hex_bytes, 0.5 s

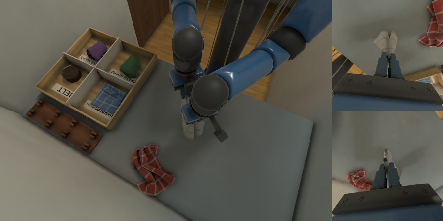R 46 535 283, 4 100 -7, 95 -1 31, 11. L 75 536 184, -2 100 8, -95 1 -32, 10. Base. Camera 731, -4 93 37, 100 4 0

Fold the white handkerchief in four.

6D55997707D580645EF108E48DD7447BF80B476F00800800800
